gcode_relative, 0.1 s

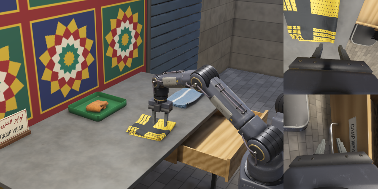R 218 -379 680, 51 43 -75, 83 1 56, 38. L 611 39 898, 0 0 -100, -99 -11 0, 52. Base. Camera -174 1402 1714, 51 -77 -39, -83 -55 1

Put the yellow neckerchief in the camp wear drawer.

T1 G91 G1 X-3.9 Y-2.6 Z18.1 A-0.6 B1.6 C-1.0 S37.7
